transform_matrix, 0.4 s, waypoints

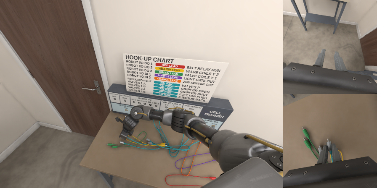R 571 -67 885, 23 26 -94, 76 -65 0, 14. L 119 644 1042, 47 50 -73, 73 -68 0, 30. Base. Head -21 40. Camera 130 -30 1626, 71 -28 -64, -36 -93 0
right matrix: 0.609 0.760 0.228 0.571 0.714 -0.650 0.260 -0.067 0.346 0.005 -0.938 0.885; gripper: 0.014
left matrix: 0.501 0.730 0.466 0.119 0.534 -0.684 0.497 0.644 0.682 0.000 -0.732 1.042; gripper: 0.030
base: 0.000 0.000 0.000
head: -0.371 0.698

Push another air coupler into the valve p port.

right matrix: 0.863 0.385 0.326 0.582 0.361 -0.923 0.135 -0.104 0.353 0.001 -0.936 0.961; gripper: 0.000
left matrix: 0.500 0.730 0.466 0.119 0.534 -0.684 0.498 0.643 0.682 0.000 -0.731 1.042
